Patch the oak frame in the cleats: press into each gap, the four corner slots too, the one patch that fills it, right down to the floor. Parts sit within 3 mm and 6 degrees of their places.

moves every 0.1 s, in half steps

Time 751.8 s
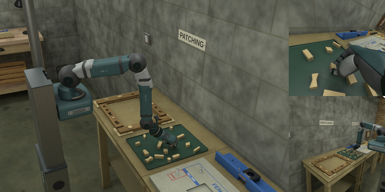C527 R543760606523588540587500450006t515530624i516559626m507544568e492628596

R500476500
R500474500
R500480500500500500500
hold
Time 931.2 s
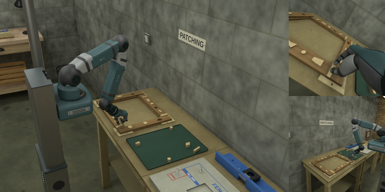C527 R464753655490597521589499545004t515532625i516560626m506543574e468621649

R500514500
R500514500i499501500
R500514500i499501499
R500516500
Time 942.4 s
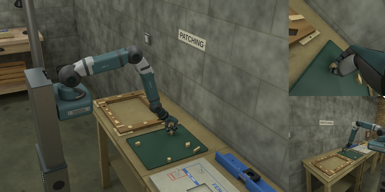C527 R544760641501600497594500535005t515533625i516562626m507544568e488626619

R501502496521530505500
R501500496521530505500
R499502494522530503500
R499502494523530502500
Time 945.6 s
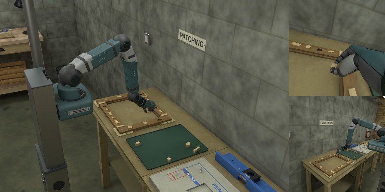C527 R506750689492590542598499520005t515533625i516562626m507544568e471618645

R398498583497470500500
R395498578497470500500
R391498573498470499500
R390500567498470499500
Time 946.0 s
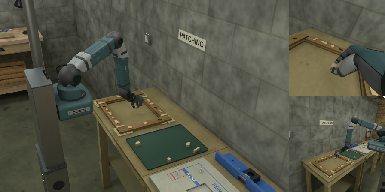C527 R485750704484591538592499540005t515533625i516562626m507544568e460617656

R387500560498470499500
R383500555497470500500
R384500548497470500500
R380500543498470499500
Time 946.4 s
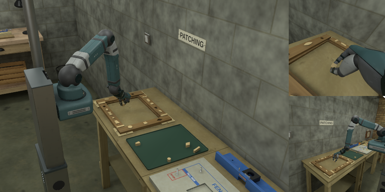C527 R465750713478592532583500556005t515533625i516562626m507544568e447616664

R379498538498470499500
R381498531498472499500
R388500524498474499500
R403502517498476499500
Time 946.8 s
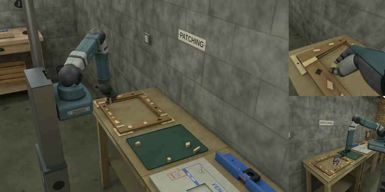C527 R441750719473593526570500572005t515533625i516562626m507544568e433616669

R434508510500484500500
R465516505500492500500
R484518501
R493514500
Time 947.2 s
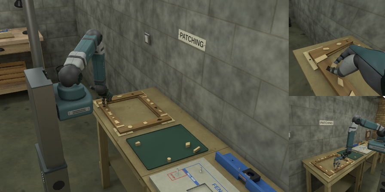C527 R432753721472593524564500577005t515533625i516562626m507544568e428618672

R497508500
hold
hold
hold
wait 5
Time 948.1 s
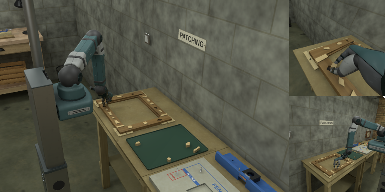C527 R432754721472593524564500577005t515533625i516562626m507544568e428619672

R495504504500498500500
R489508509500494497500
R490512508
R495512504
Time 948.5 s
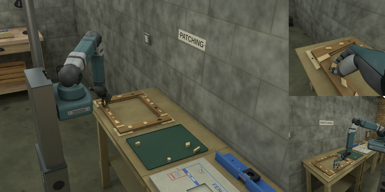C527 R430756722472593523562499579005t515533625i516562626m507544568e427620673

R499508502
R499504502
R498504499
hold
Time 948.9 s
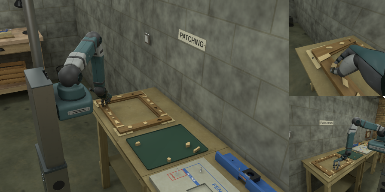C527 R430757722472593523562499579005t515533625i516562626m507544568e427622673

hold
hold
R500502500
hold
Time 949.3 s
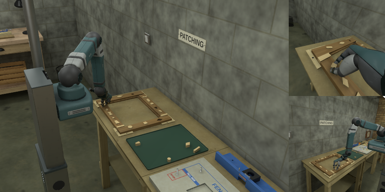C527 R430757722472593523562499579005t515532625i516562626m507544568e427622673

hold
hold
hold
hold
R500502500
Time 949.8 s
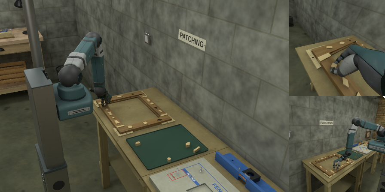C527 R430757722472593523562499579005t515532625i516562626m507544568e427622673

hold
hold
hold
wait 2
Rt501502499i500497499
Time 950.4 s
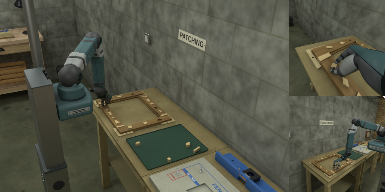C527 R430757722472593523562499579005t515533625i516562626m507544568e427622673

Rt499500500i500499500
Rt500498500i500502500
Rt500496500i500504500
Rt500491500i500509500m500500502
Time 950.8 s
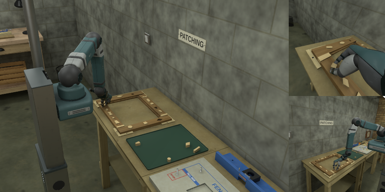C527 R430757722472593523562499579009t516530625i516564626m507544568e427622673

Rt500491499i500507499
Rt499492499m500500502
Rt499496500i499500500m500500502
Rt500501500m500500504
Rm500500502
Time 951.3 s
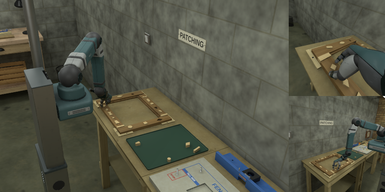C527 R430757722472593523562499579020t515521624i515570626m507544571e427622673

R501496498t500503500m499500502
R501488498m499500501
R498480499
R495478497500498500500m500500501
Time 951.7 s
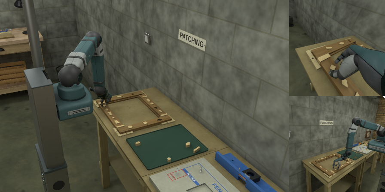C527 R430755722472593523562499579017t515524624i515570626m506543573e427620673

R488480489
R479490478497496500500
R480502479
R489512488
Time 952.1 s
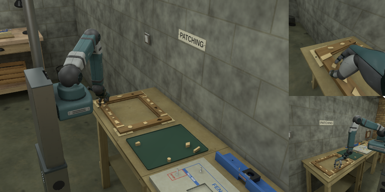C527 R427753719472594521560500580017t515524624i515570626m506543574e425618672

R495518497
R500518500
R500512500
R500506500
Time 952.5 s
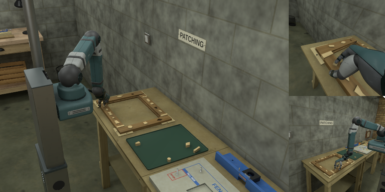C527 R426756718472593521560500580017t515524624i515569626m506543574e425620673

Ri500500499
hold
hold
hold
hold
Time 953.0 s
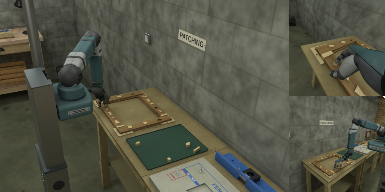C527 R426756718472593522560500580017t515524624i515569625m506543574e425621673

R501486498t500487500i500515500
R508472499498500499500t500483500i500522500
R530466502498502496500i500517500
R554472503496504495500i500505500
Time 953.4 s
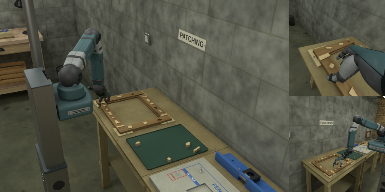C527 R430751718473594521560499580042t515509624i515588625m506543574e426616672

R578484503493506493500
R593492504493508493500
R600498496492508490500i500499500
R603498492492508490500
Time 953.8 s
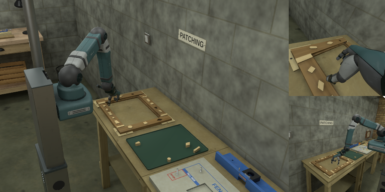C527 R449750718480596517564500577042t515507624i515586625m506543574e436614668

R604500487492508490500
R606500484492508490500
R604500477491508492500
R606498474491508492500
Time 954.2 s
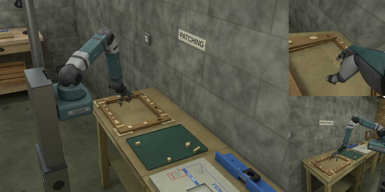C527 R470750715486598513569500573042t515507624i515586625m506543574e446614663

R604498470494506491500
R604500465494506491500
R603500460493508493500
R603500457493508493500
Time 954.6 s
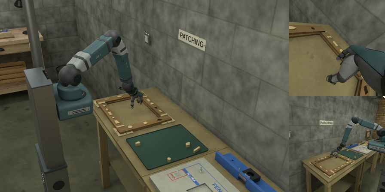C527 R491750708492599508572500569042t515507624i515586625m506543574e456615657

R600498450491506492500
R600498448491506492500
R599500442493508493500
R597500438493508493500
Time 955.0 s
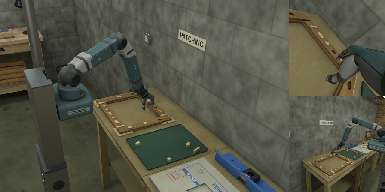C527 R509750699497600504575500566042t515507624i515586625m506543574e466617650

R596500433493508493500
R594500429492506494500
R591500425490506493500
R589498421492506494500
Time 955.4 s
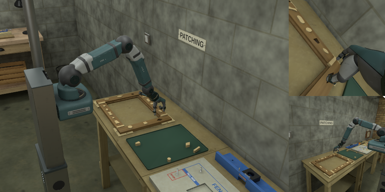C527 R530750683502600497578500562042t515507624i515586625m506543574e474619641

R584500417493508493500
R581500412493508493500
R580500407490508493500
R577500403490506493500
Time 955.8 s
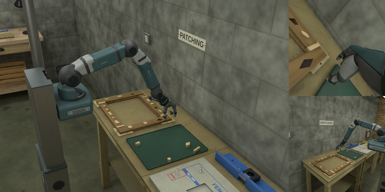C527 R547750665506599491582500558042t515507624i515586625m506543574e481621632

R574500401490506493500
R570500400492508494500
R566500395492508494500
R562498390490508493500
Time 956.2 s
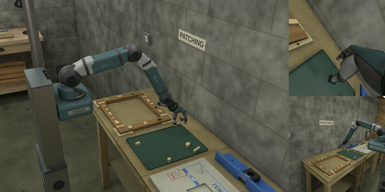C527 R559750648509598485584500554042t515507624i515586625m506543574e486624621

R557500386490506493500
R553500386490508493500
R548502382490508493500
R545502380490508493500
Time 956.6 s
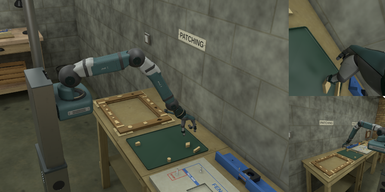C527 R572750621513596477587500549042t515507624i515586625m506543574e490626609

R539504381489508495500
R532504388491506496500
R523502414491504496500
R514500441495504497500
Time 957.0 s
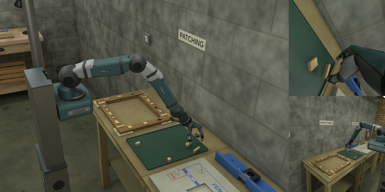C527 R578750601515594471589500545042t515507624i515586625m506543574e492629599

R505500472
R501500488
hold
hold
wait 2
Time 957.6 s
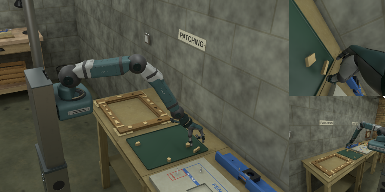C527 R578751599515594470590500544042t515507624i515586625m506543574e493630597

hold
R499500502495494497500
R499500502489486495500
R496502502481478489500
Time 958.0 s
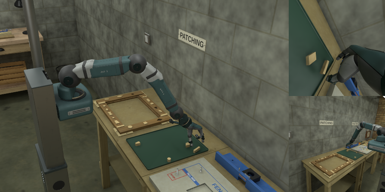C527 R578750599519592466587500550042t515507624i515586625m506543574e492630597

R495506504476472486500
R495516504477474484500
R496526502482482487500
R497536500490490493500
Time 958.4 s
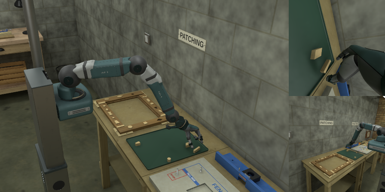C527 R578754599534584458578500563042t515507624i515586625m506543574e493632598

R500540500
R500532500
R500522500
R500510500
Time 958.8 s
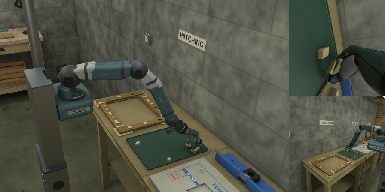C527 R578760599535584457577500563042t515507624i515586625m506543574e494638598

hold
hold
Rt500505500i500494500
hold
Rt500505500i500494500
